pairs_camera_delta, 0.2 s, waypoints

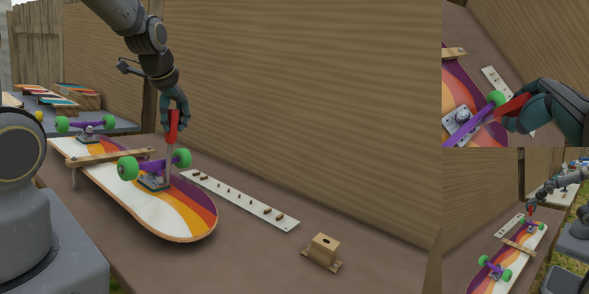R -118 -49 627, -14 95 28, 55 -16 82, 25, tips 13 21 104, 18 59 105, 3 59 105. Base. Camera 377, 14 -95 -28

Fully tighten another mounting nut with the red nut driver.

position x=+0 y=-3 z=-1 rotation rx=-0.1 ry=+1.0 rz=+0.2 grip=+2 thumb thumb_x=+0 thumb_y=-4 thumb_z=+0 index index_x=+0 index_y=+2 index_z=+0 middle middle_x=+0 middle_y=-4 middle_z=+0 | base forward=+0 left=+0 turn_left=+0.0
